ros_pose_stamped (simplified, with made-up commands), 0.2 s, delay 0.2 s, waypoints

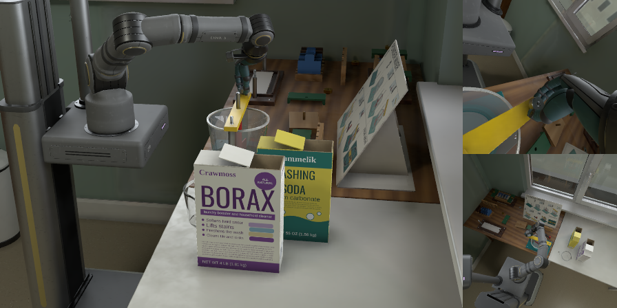R 424 48 177, 0 -1 -100, -42 91 -1, 23, tips 12 22 104, 18 57 105, 4 58 105. Base. Camera 692 -1731 821, -15 89 -42, 99 16 -1
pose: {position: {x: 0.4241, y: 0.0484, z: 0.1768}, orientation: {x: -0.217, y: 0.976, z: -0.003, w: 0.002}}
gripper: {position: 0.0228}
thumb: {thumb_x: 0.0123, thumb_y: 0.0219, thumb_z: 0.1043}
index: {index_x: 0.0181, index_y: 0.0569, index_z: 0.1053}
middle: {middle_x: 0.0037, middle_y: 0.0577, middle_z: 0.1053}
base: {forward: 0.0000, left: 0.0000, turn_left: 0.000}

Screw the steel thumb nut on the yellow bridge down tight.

pose: {position: {x: 0.4241, y: 0.0484, z: 0.1768}, orientation: {x: 0.298, y: 0.954, z: 0.001, w: 0.002}}
gripper: {position: 0.0066}
thumb: {thumb_x: 0.0143, thumb_y: 0.0419, thumb_z: 0.0973}
index: {index_x: 0.0169, index_y: 0.0448, index_z: 0.1010}
middle: {middle_x: 0.0036, middle_y: 0.0484, middle_z: 0.1023}
base: {forward: 0.0001, left: 0.0002, turn_left: 0.000}
